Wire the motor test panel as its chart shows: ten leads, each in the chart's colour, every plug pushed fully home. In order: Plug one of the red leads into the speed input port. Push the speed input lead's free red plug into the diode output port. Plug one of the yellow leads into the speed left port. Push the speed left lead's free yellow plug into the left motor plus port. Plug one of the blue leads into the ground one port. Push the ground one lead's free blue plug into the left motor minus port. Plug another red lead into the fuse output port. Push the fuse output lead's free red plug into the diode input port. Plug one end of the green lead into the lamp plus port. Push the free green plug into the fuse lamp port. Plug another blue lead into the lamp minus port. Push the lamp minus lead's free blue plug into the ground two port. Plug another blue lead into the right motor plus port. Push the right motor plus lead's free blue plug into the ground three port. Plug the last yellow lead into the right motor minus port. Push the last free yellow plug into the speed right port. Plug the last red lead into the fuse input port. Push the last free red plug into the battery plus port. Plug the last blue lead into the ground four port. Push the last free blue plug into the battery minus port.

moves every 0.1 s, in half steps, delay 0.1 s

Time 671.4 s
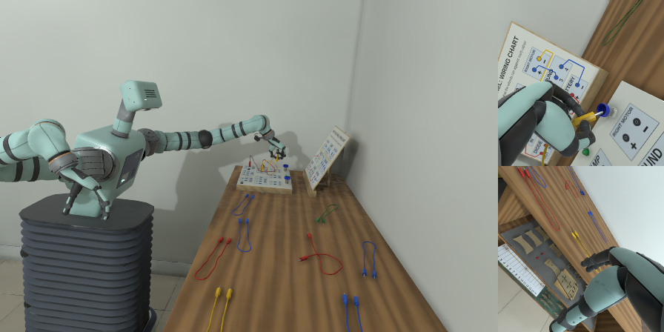C514 R406590465498599485600501492081t513490603i518589604m503590605e320574492 L542599705505598521402500520001t515472590i515453592m506463553e449581709

Lt502491496i502510493 B500502500
Lm500500499 B500511500
Lm500500501 B500525500
B500539500
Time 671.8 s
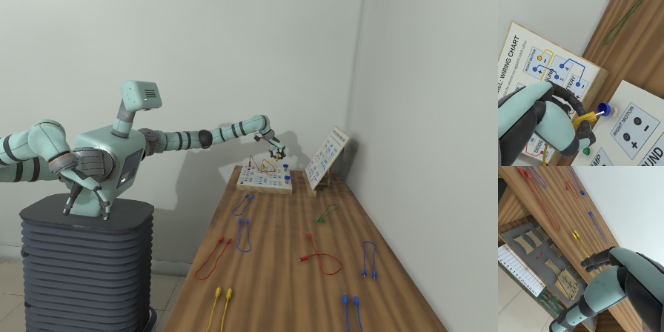C514 R406591466498599486600501492081t513490603i518589604m503590605e320574494 L542599705505598521402500520002t515472590i518453592m506462551e449581711

Lt502489495i499511492 B500549500
B500554500
Lt503488494i500512491 B500556500
B500554500
